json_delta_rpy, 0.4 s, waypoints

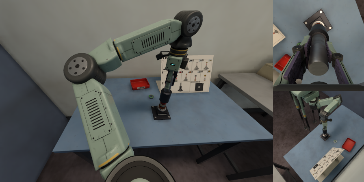R 625 -124 1051, 0 0 -100, -90 44 0, 30. Base. Camera 240 7 1329, 75 7 -66, 9 -100 0

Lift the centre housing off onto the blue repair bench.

{"arm": {"position": {"x": 0.0, "y": 0.0, "z": 54.0}, "rotation": {"roll": 0.0, "pitch": 0.2, "yaw": -28.5}, "grip": 0.00}, "base": {"forward": 0.5, "left": 0.7, "turn_left": 0.0}}
